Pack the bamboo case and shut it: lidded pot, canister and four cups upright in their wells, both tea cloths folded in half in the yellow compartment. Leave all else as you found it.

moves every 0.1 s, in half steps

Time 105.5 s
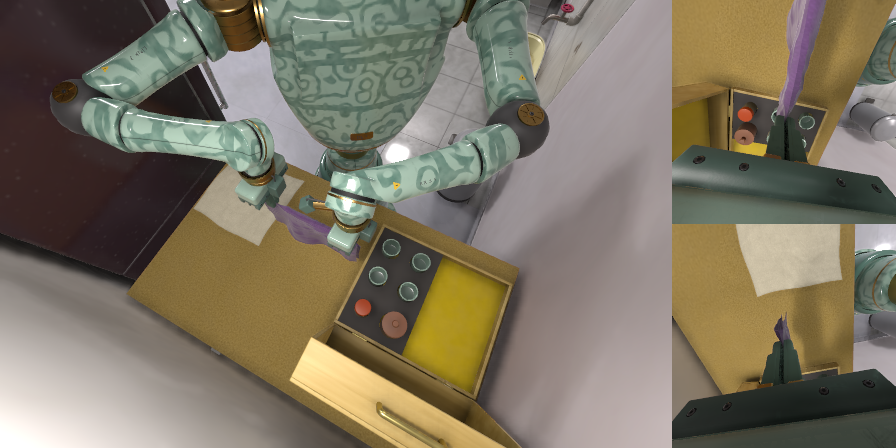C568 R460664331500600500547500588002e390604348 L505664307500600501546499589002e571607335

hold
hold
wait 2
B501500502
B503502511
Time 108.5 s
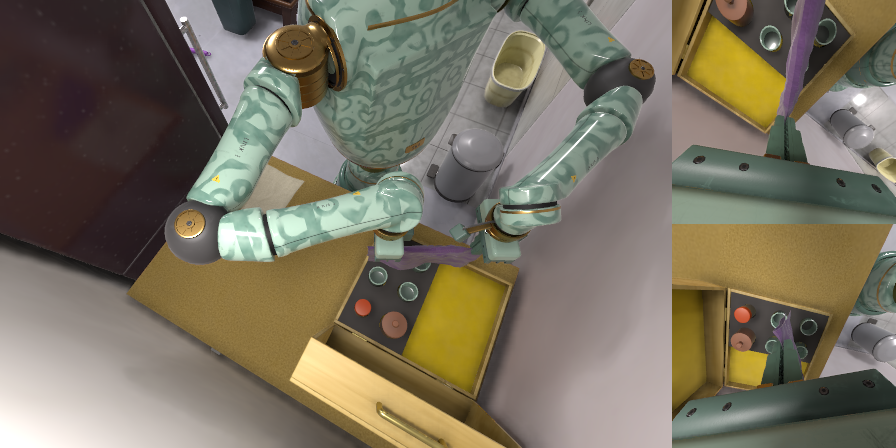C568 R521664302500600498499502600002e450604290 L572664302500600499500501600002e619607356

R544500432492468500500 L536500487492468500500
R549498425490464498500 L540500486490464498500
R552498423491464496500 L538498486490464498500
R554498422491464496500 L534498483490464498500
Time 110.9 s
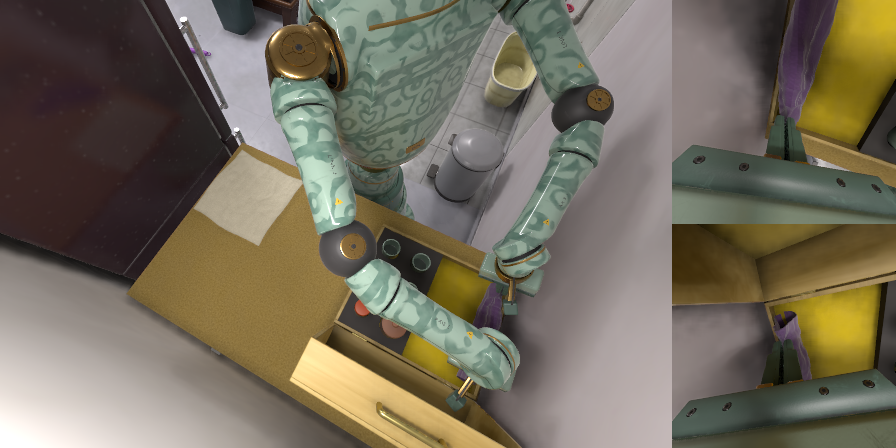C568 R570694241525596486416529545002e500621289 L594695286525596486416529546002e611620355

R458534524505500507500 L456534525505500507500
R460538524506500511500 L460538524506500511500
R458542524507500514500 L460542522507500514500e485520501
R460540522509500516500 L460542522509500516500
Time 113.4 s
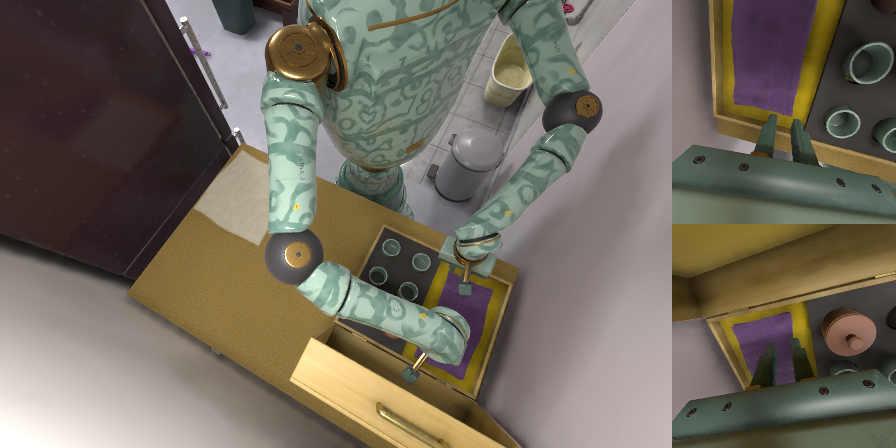C568 R549697254515598491413517547020e480619286 L573697298515598491414518547020e609622355

R496434538496508489500 L509436535496508489500
R488464544500508498500 L502464539502508498500
R486490538505508507500 L497490534505506505500
R489502524e496504501 L496500520505504507500
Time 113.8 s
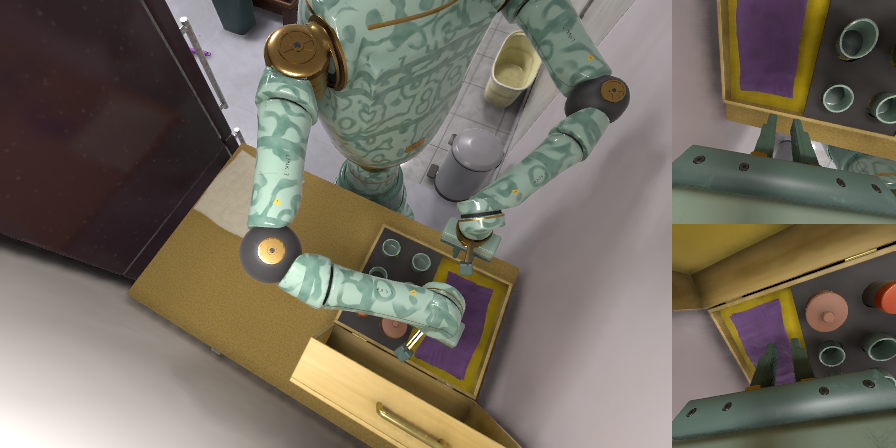C568 R547691262515599491416517552020e472614286 L574691306515598491416518552020e616616356

hold
L500500502
hold
B500500499
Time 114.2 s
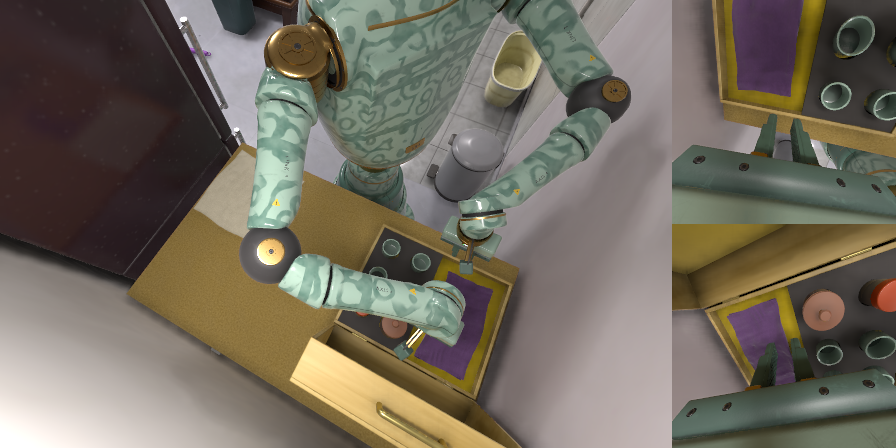C568 R546691263514599492416517552020e472615286 L573691306514599491416516552020e617616357

B499501493
B498504482
B497507468
B496509455
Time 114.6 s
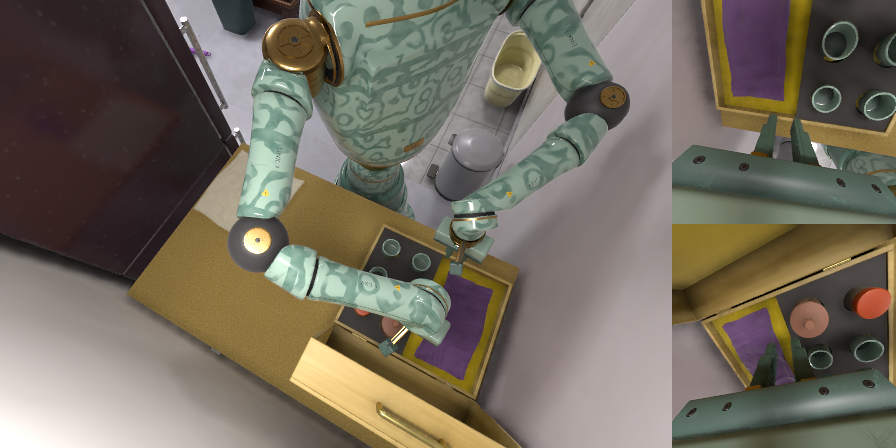C568 R538691263514599491420516558020e467615290 L568691305513599491420516558020e616616354

B495511445
B495512436
B495514430
B494515426
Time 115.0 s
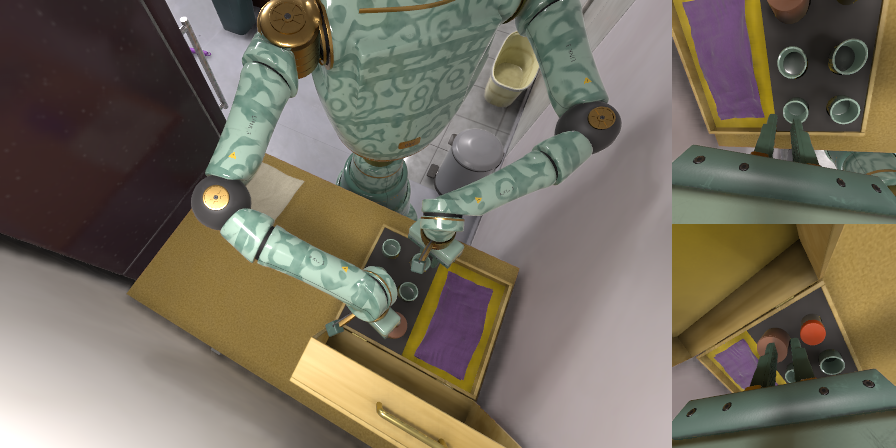C568 R513691269512599488433517573020e450615308 L551691303511599488433516573020e608616342

B494515425
B494514427
B494514431
B494513437
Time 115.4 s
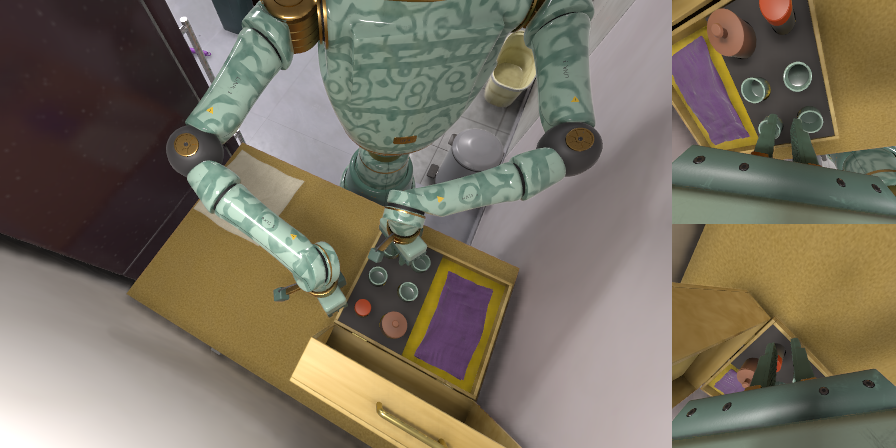C568 R489691280509599486450517585020e436615333 L533691306508599486450516585020e597616331

B495511445
B496508456
B498506469
B499504482
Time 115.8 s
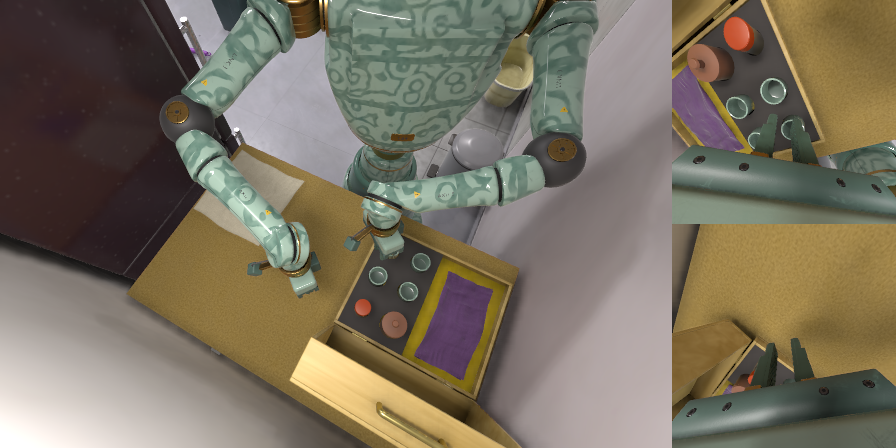C568 R477691289507599485461517591020e429615349 L523691309507599485461516591020e589616326

B499501492
B499500492
B499500483
B498501470
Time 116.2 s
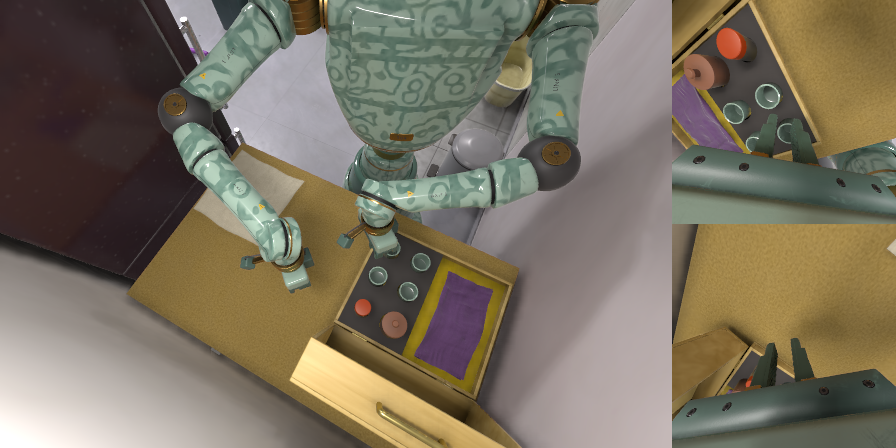C568 R472691292506599485465516592020e427615354 L519691310506599485465516592020e586616325

B497501459
B496501450
B496501442
B495502435
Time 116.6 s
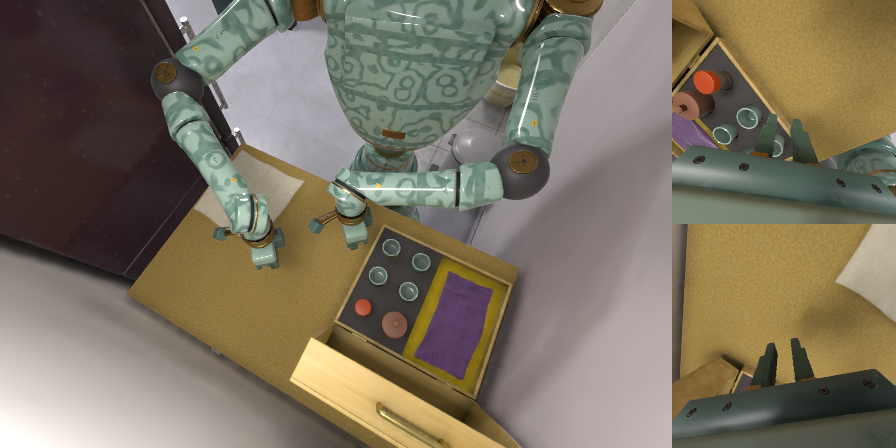C568 R453691306504599484480517597020e420615372 L503691316503599484480516597020e573616321

B495502429
B495502424
B494502422
B494502421
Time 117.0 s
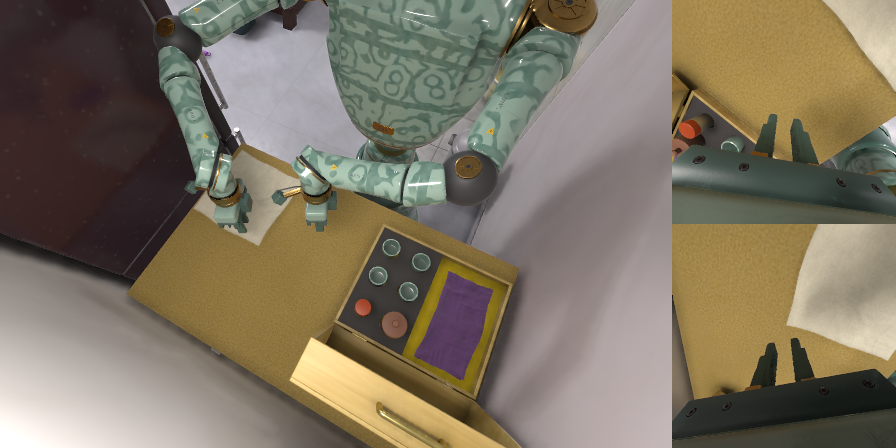C568 R432691331500599483503517599020e415615403 L483691330500599484502516599020e552616318

B495501422
B495501424
B495502428
B495502433
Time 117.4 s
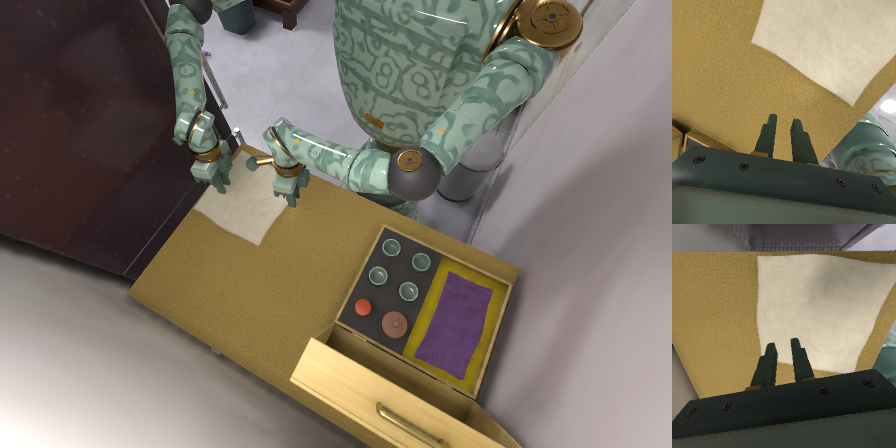C568 R416691360497599484525517595020e416615434 L466691347496599484525516596020e530616320

B495501440
B496501448
B497501458
B498501468
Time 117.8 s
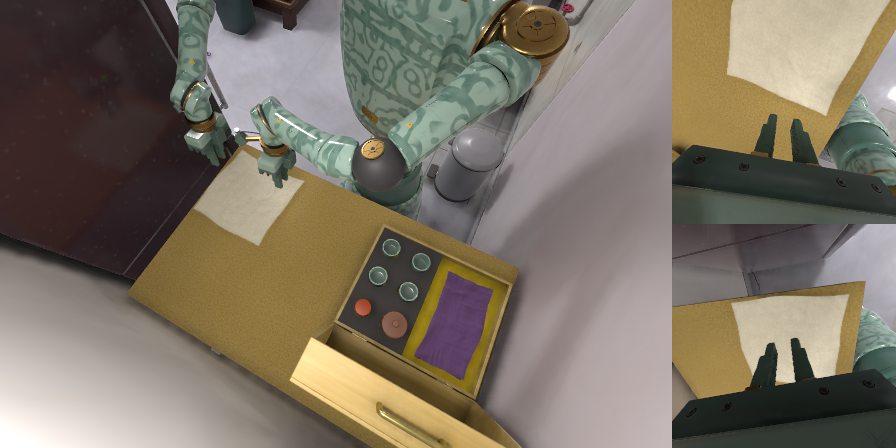C568 R410691380494599484538517591020e421615456 L457691361494599485538516591020e516616325

B498501478
B499500489
hold
hold
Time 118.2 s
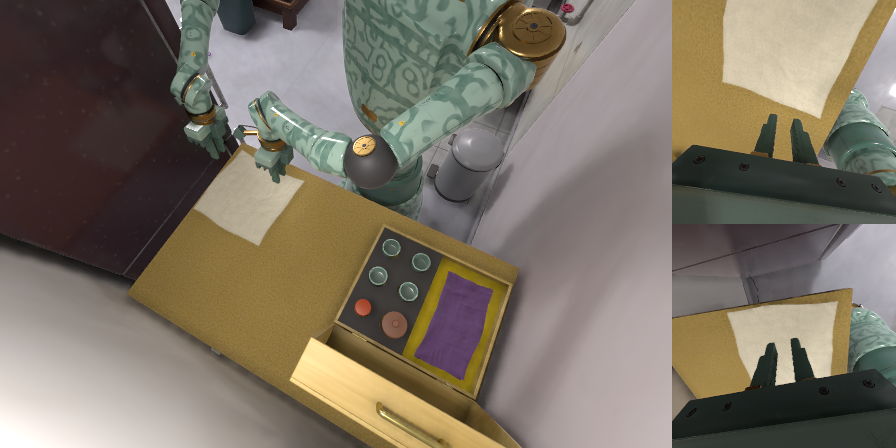C568 R410691385494599485541517590020e423615461 L456691363493599485541516590020e512616327

hold
hold
hold
hold
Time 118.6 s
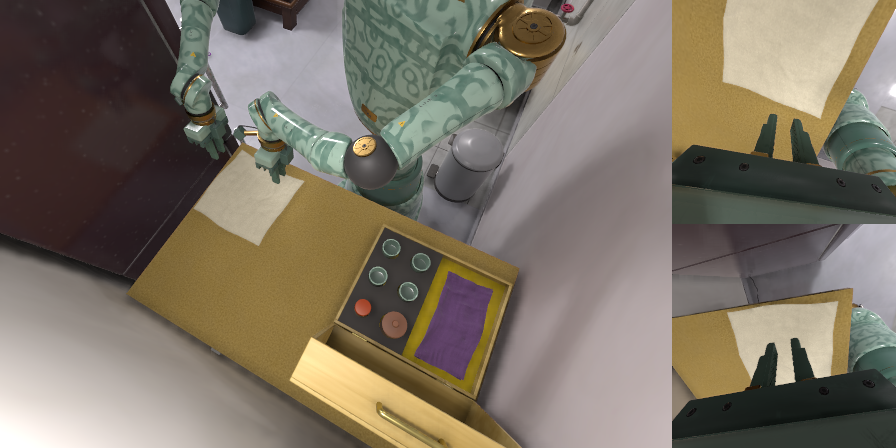C568 R410691384494599485541517590020e423615461 L456691363493599485541516590020e512616326

R493508494505502497518 L492508488505502497518
R487518487510506494500 L483518476509506496500
R480538479516510493500 L471536465514510493500
R477556474518512492500 L466554460518512492500
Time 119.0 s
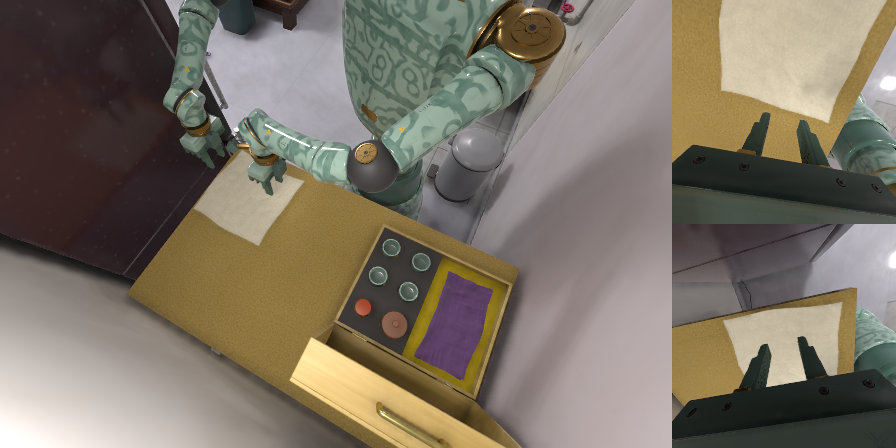C568 R406697381497600494546507588038e424617453 L451697357497600493546507588038e513620327

R480570479514508493500 L472570467516510493500
R488576487509506496500 L482576478509506496500
R495564497 L492564490
R500544500 L498544498
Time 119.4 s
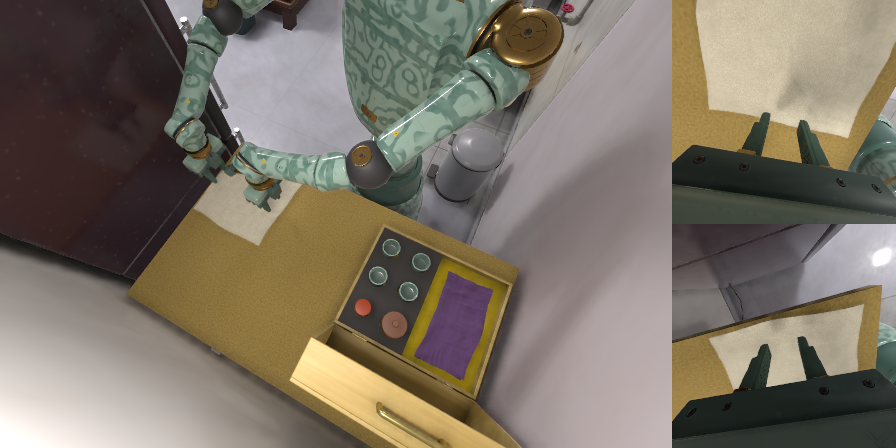C568 R403711379501600500550500587038e429625439 L448712353500600500549500587038e513630334

R502522500 L500520500
L500506502
hold
R500498502502500500500
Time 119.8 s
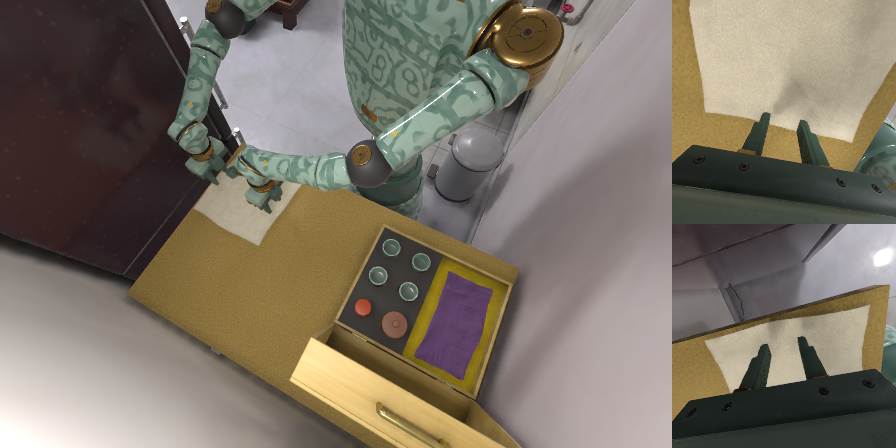C568 R403713379500600500550500587038e430627438 L448713353500600500549500587038e513632336

hold
hold
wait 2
L500498502
L500496502
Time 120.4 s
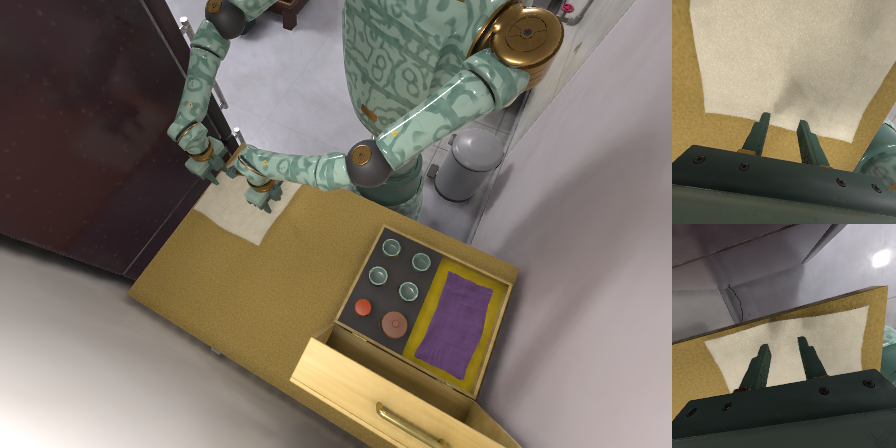C568 R403713379500600500550500587038e431627438 L448713353500600500549501587038e513632336

R500498500
hold
hold
hold
R502508500 L502508498
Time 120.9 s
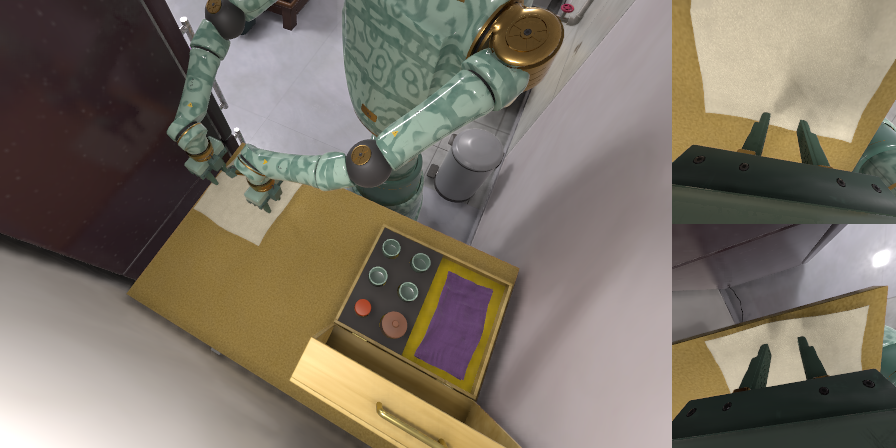C568 R403713379500600500550500587038e431627438 L448713353500600500549501587038e513632336

R500526498498498500500 L506526499502500498500
R500534498 L506534499
R500530500 L502530498
R502522502 L502522500
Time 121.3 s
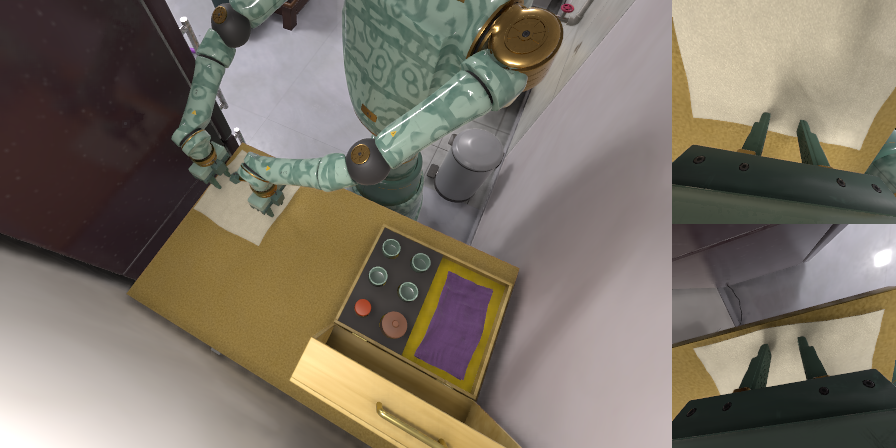C568 R403720379500600500549500587038e433631435 L449720353501600501549499587038e513635339

R502514500 L502512502
R502508500 L500506500
L500508500500500500497
L500510500500500500509
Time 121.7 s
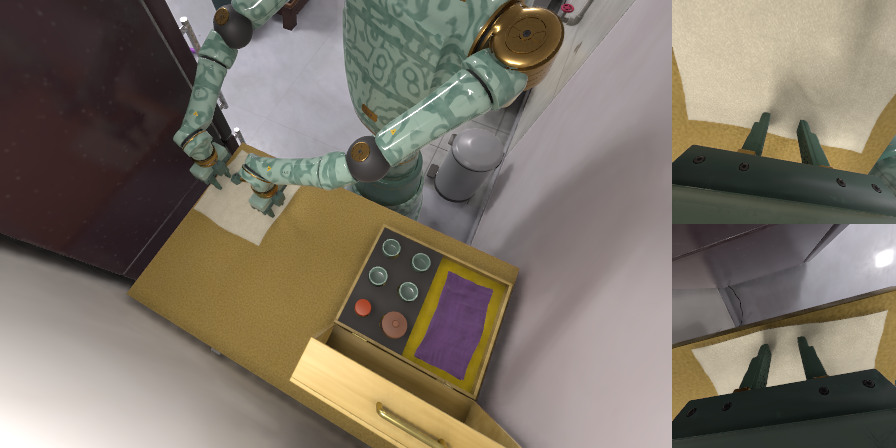C568 R403720379500600499549501587038e434631435 L449721353501600501549499587037e513636341

hold
R502508500500500498490 L500508500500500502490
R502508500500500498490 L500506500500500502490
R502508500500500500490 L500506498500498500490
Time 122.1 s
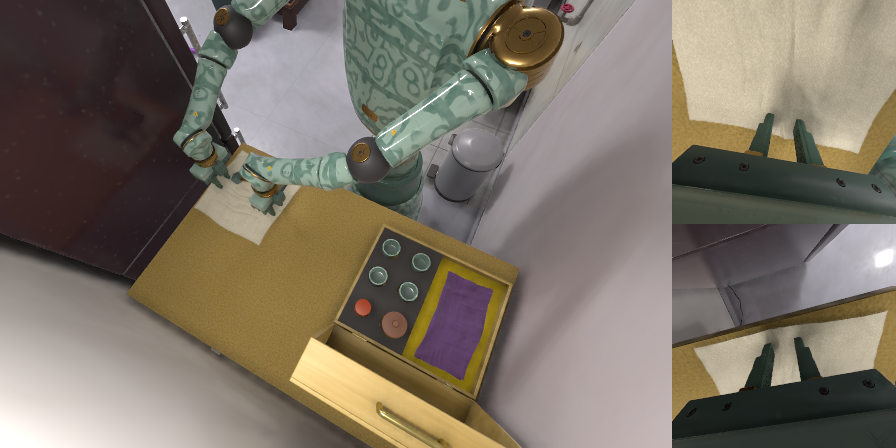C568 R403720378500600499549501587024e434632434 L449721353500600501549499587025e513636340

R502506500500500500490 L500506498500498500490
R502506502500500498490 L500506498500500500490
R500506500500500498490 L498506498500500500490
R500508500500500500493 L499506496498500500495
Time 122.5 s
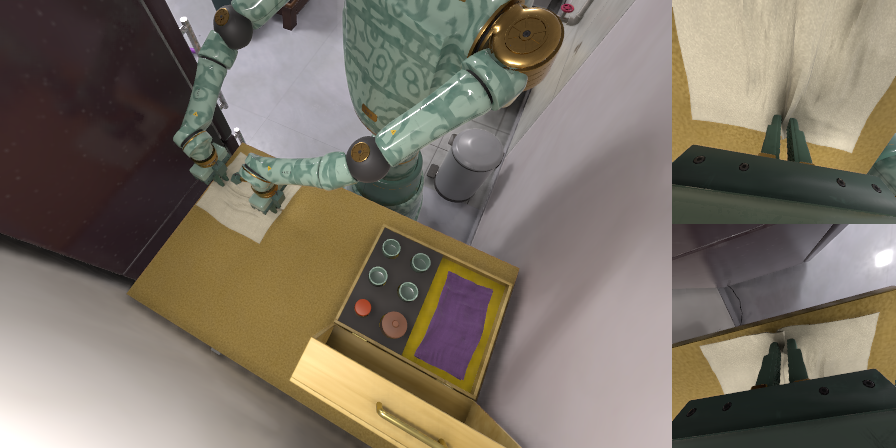C568 R403720378500600499549501587007e434632434 L449721353500600501549499587003e513636341

R500508502500500500494 L501508496498500500495
R502506502 L500506498
hold
R500508502
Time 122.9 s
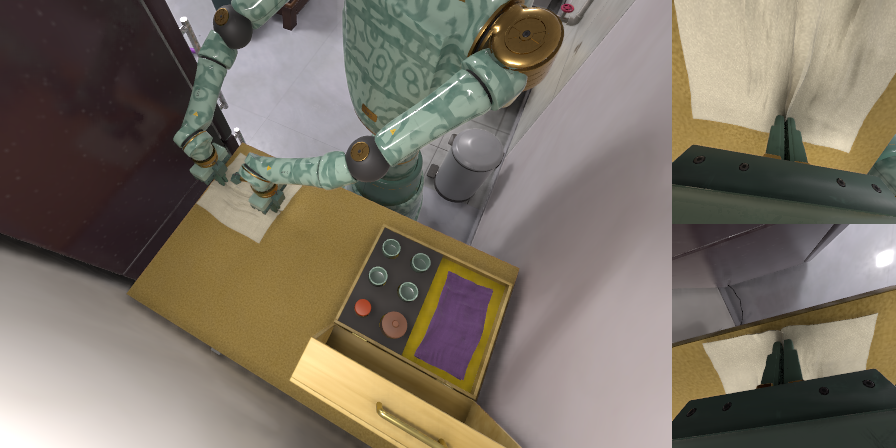C568 R403720378500600499549501587003e434631435 L449721353501600500549499587003e513636341

L500508498500500502500
hold
hold
L500506498
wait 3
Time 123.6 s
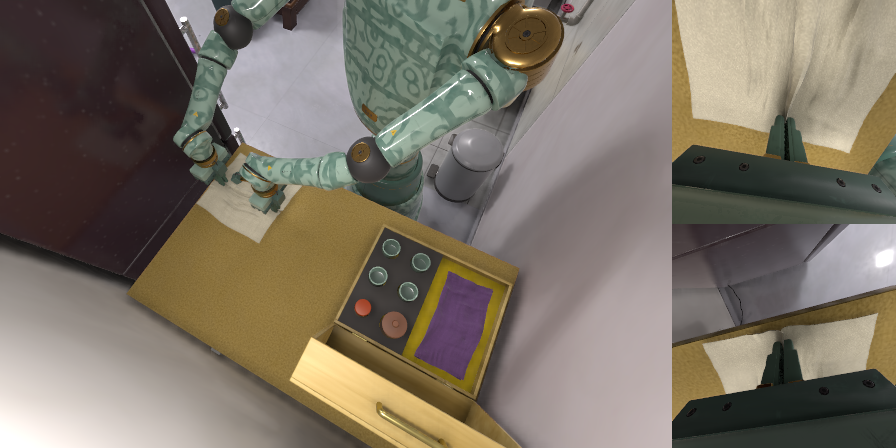C568 R403720378500600499549501587003e434632434 L449721353500600500549500587003e513636341

L500508498
hold
hold
hold
L500506498
hold
hold
L500508498
hold
hold
hold
L500506498
hold
hold
L500508498
hold
hold
hold
hold
hold
L500506498
hold
hold
L500508498
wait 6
L500506498
hold
hold
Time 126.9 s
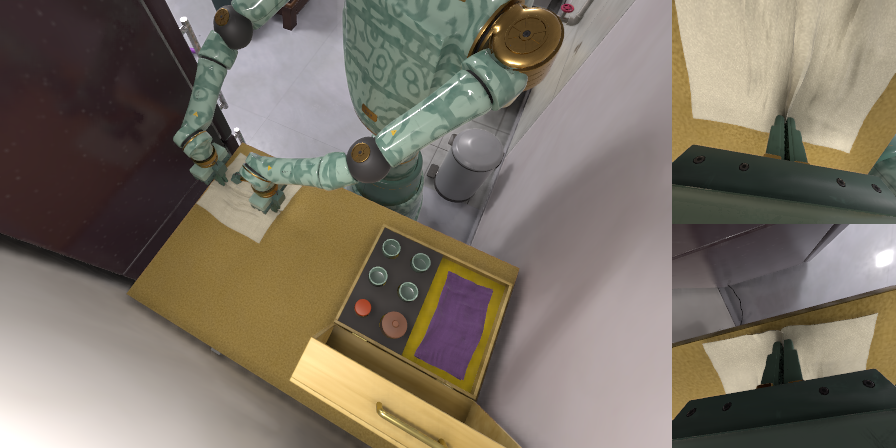C568 R403720378500600499549501587003e434632434 L449721353500600500549500587003e513636341

hold
R502490502 L501490496
R500468502 L501468496
R498438502 L500440498
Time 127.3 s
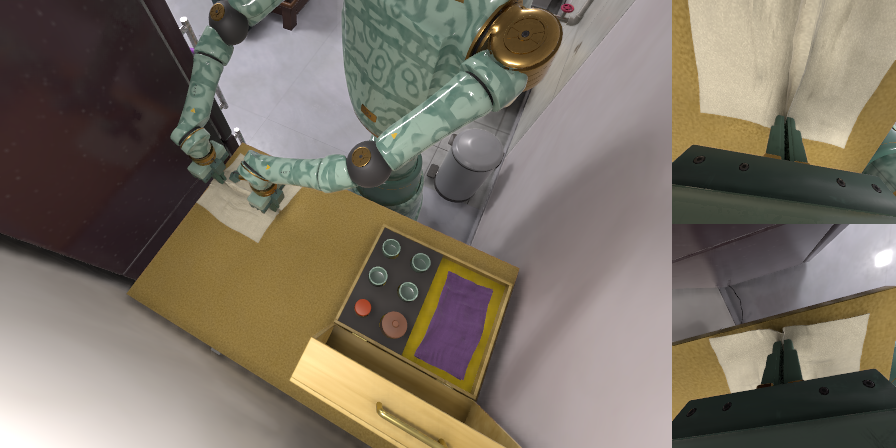C568 R403716378500600499549501587003e432630436 L448716353500600500549500587002e514635338

R502418502 L502420500
R502408502 L502410500
R500408500 L500408500
R500408500502500498500 L500410500
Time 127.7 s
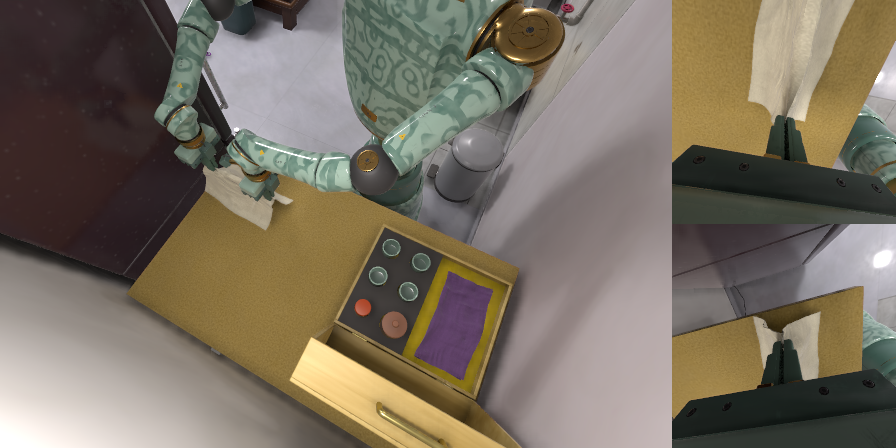C568 R403697378500600499549501587003e426618442 L448697353499600500549500587002e514626329

R500406500 L500410500e495444476
R500406500 L500410500
R502408500 L502410500
R502410502 L500412500
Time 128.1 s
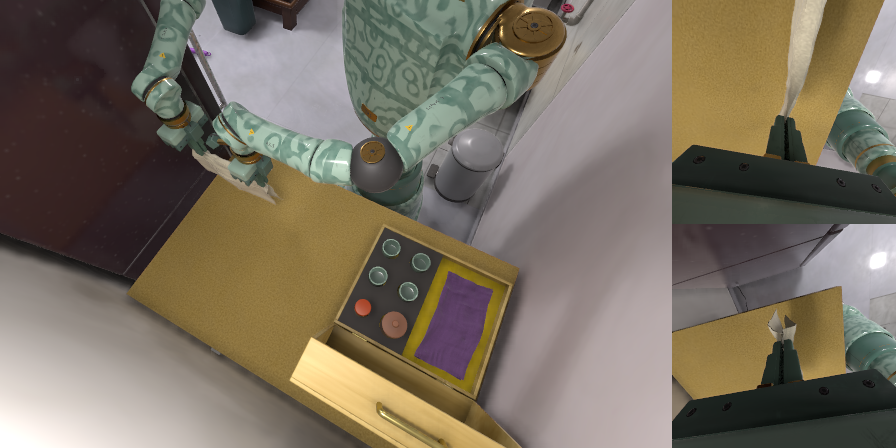C568 R403676378500600500549500587003e423607445 L448677353499600500549500587002e514614323

R500416500 L500416500498500498500
R500434500 L500434500
R502454500 L502456502
R502478500 L502478500
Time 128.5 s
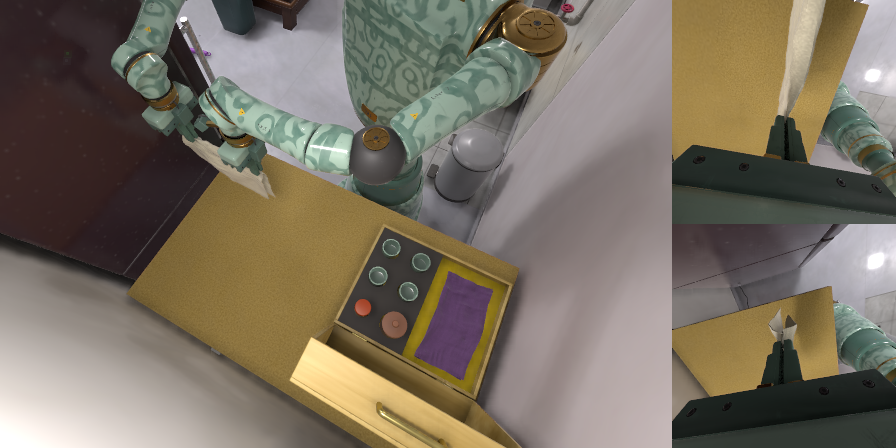C568 R403664378500600500549500587003e423599447 L448664353500600500549500587002e513605322

R500494500
hold
hold
hold
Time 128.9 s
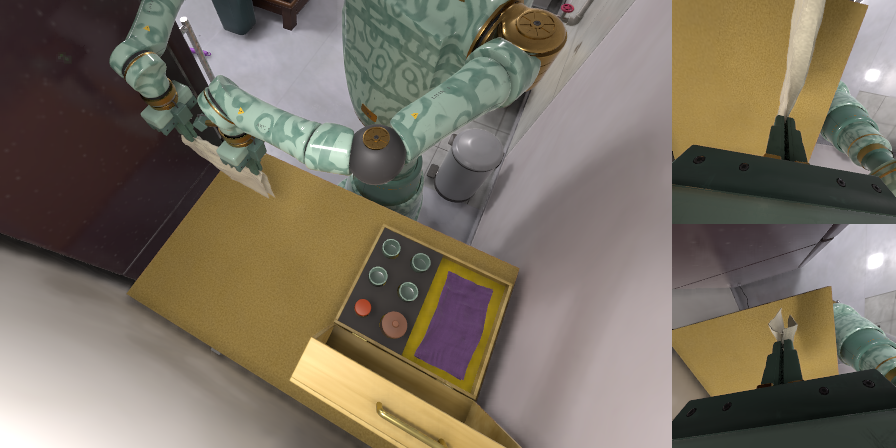C568 R403664378501600500549500587003e423598447 L448664353500600500549500587002e513604322

hold
hold
hold
hold
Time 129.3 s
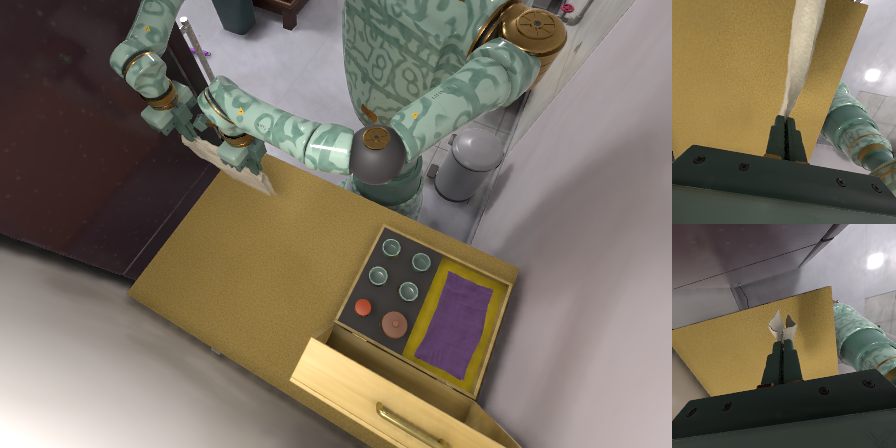C568 R403664378501600500549499587003e423598447 L448664353500600500549500587002e513604322

L502500500
hold
B500500504
B501499512
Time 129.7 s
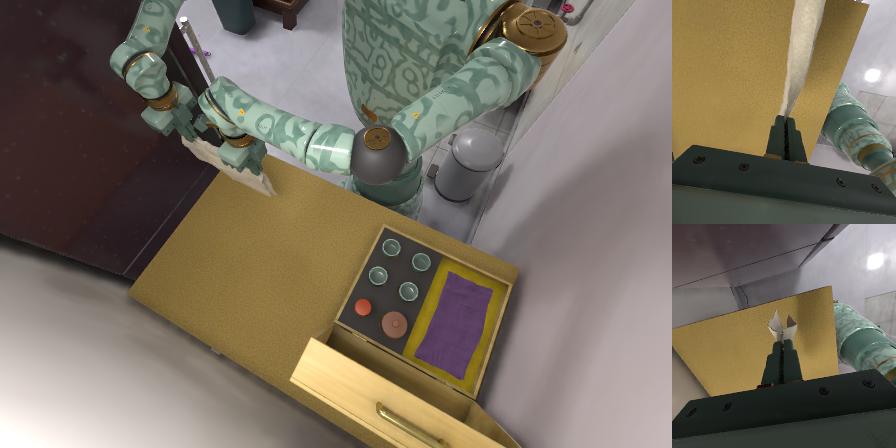C568 R403664377501600500548500588003e423598446 L449664352500600500549500587002e513604322

R502498500 B502498520
B502498528
B502497536
B503496544
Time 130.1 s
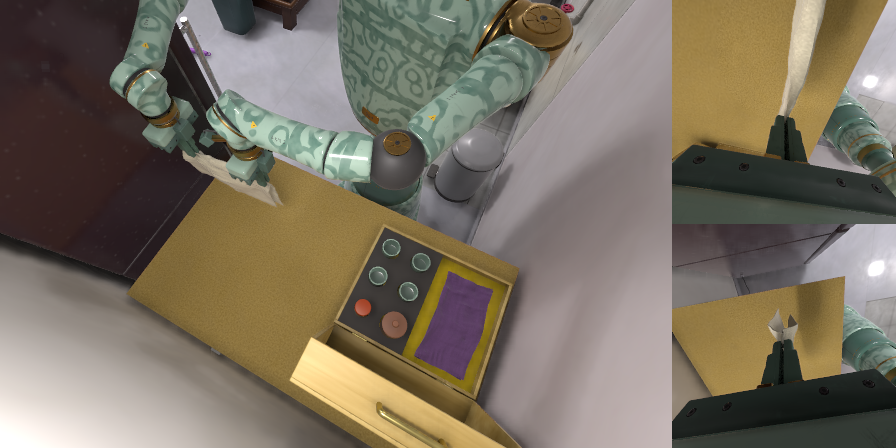C568 R407664364501600500540500592003e420598437 L454664343500600500540500592002e520604320

B504496551
B504496558
B504495563
B505495568
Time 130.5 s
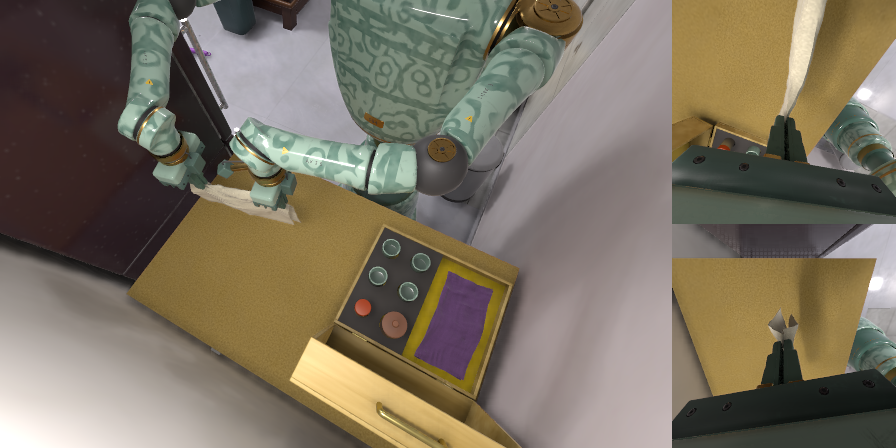C568 R417664340501600500523499597003e417598415 L467664328500600500523500597002e536604317

B505495573
B506494577
B506494579
B506494581
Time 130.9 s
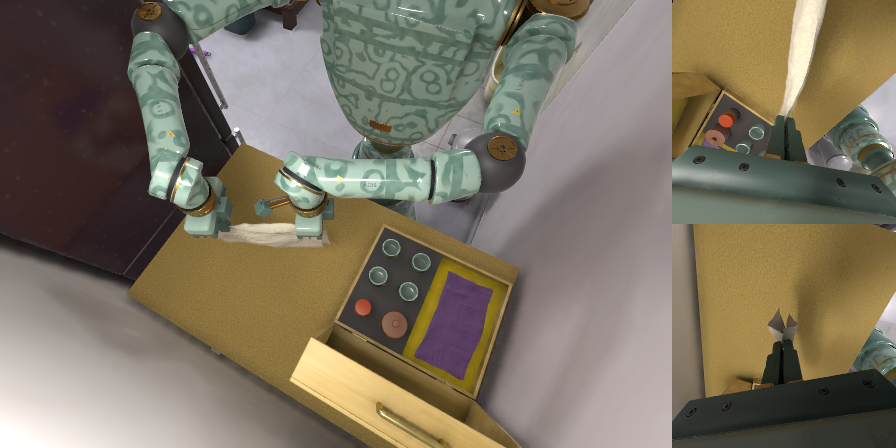C568 R436664313500600501500499600003e418598386 L488664312500600500500500600002e557604318

B506494583
B506493583
B506493582
B506494581
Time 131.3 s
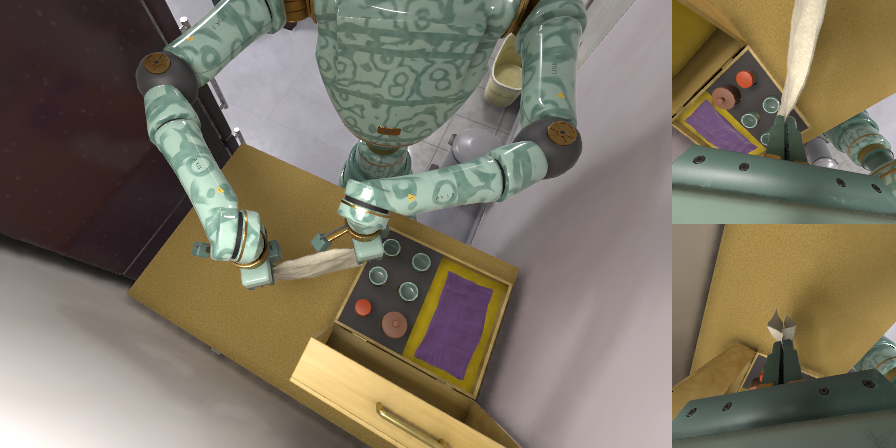C568 R463664289500600501475499597003e428598355 L513664302500600500475500597002e578604324

B505495578
B505495575
B505494571
B505494566
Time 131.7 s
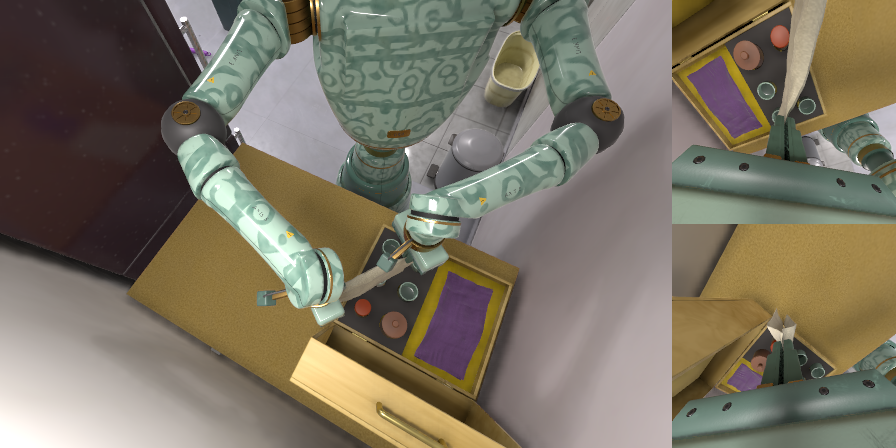C568 R491664274500600501454499589003e443598330 L537664298500600500454500589002e597604334

B504495561
B504496555
B504497548
B503497541
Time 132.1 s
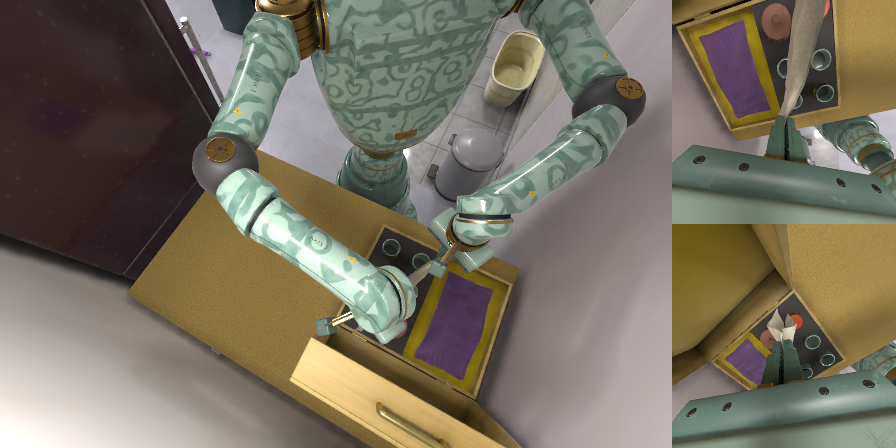C568 R514664267500600501440499580003e457598314 L555664298500600500440500580002e608604344

B502497533
B502498525
B501499517
B500499509
